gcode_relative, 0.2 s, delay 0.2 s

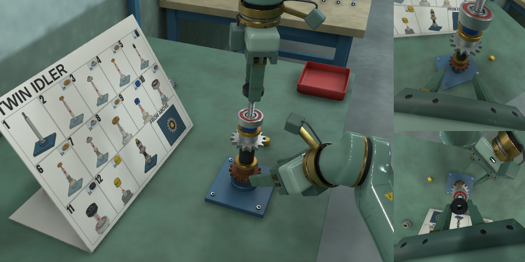R 507 -46 238, 0 0 -100, -15 99 0, 37. L 461 -1 86, 54 -54 -65, -71 -70 0, 64. Base. Camera 529 591 610, 10 -80 -60, -99 -12 0

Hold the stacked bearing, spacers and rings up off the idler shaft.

T1 G91 G1 X9.7 Y-28.0 Z-5.0 A0.1 B0.0 C-13.1 S24.1
T2 G91 G1 X14.5 Y-14.7 Z-4.1
